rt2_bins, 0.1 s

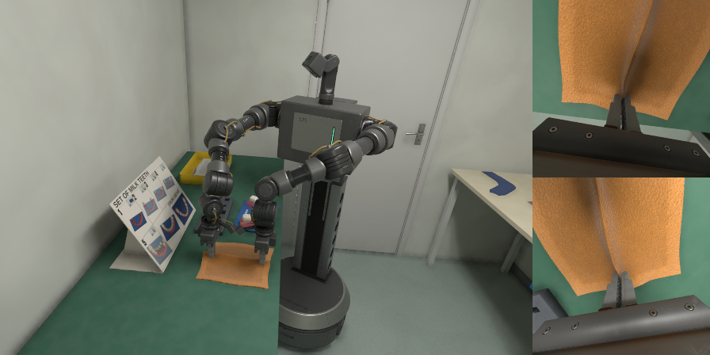R 648 -164 831, 0 0 -100, 93 36 0, 4. L 580 11 831, 0 0 -100, -93 -36 0, 4. Base. Camera 1385 422 1588, -80 -42 -43, -48 87 6

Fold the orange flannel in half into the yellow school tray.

0 128 128 133 128 128 128 255 128 128 134 128 128 128 255 128 128 128
